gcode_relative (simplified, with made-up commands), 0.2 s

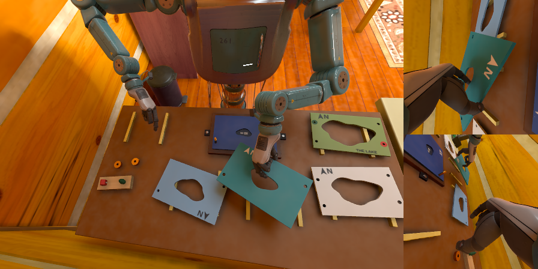R 416 -325 138, 45 -10 -89, 65 72 25, 45, tips 15 6 124, 15 88 125, 6 44 74. L 553 126 109, 24 47 -85, -86 50 3, 35, tips 15 -13 124, 15 -82 125, 6 -45 63. Base. Camera 745 -11 722, -44 -16 -89, -11 99 -12

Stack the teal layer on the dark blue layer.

T1 G91 G1 X0.0 Y0.0 Z0.0 A0.0 B0.0 C0.0 S44.7
T2 G91 G1 X-8.2 Y-5.5 Z1.7 A-0.2 B0.3 C-10.8 S20.0
